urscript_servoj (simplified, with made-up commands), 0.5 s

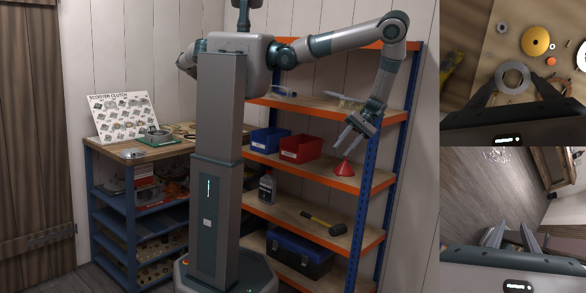R joints 10 112 -77 124 -71 61 -35, 17 -529 1044, -64 30 -71, -31 74 60, 42. L joints 74 55 -108 63 -83 58 -65, 615 571 887, -1 0 -100, -95 -31 1, 100. Torso joints 891. Base. Camera -1505 -943 1470, 80 54 -28, 57 -82 4
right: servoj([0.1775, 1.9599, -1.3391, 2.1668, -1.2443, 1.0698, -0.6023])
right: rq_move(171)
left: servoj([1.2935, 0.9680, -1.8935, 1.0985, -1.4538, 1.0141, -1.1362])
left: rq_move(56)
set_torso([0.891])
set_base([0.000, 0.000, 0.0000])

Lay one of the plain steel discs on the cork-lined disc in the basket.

right: servoj([0.1764, 1.9565, -1.3417, 2.1649, -1.2467, 1.0662, -0.6022])
right: rq_move(170)
left: servoj([1.4122, 1.1723, -1.9424, 1.4455, -1.5676, 1.0533, -0.9753])
left: rq_move(76)
set_torso([0.893])
set_base([0.000, 0.000, 0.0004])
